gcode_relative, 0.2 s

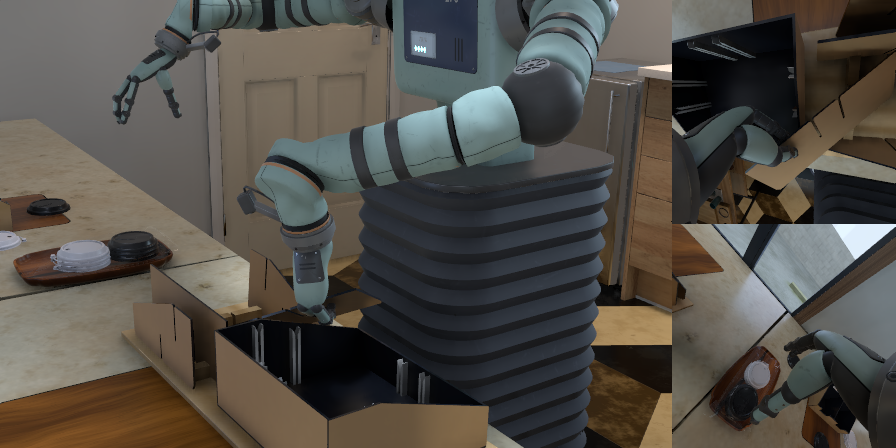R 443 -344 277, 0 0 -100, 100 0 0, 81, tips 13 -10 103, 18 89 104, 3 90 105. L 420 211 118, -60 -50 -63, -33 -56 76, 0, tips 14 -35 104, 19 -45 106, 3 -45 104. Base. Camera 954 1116 556, -50 -81 -30, -85 52 0

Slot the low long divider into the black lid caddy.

T2 G91 G1 X0.1 Y-0.1 Z37.3 A0.0 B0.0 C0.0 S0.6
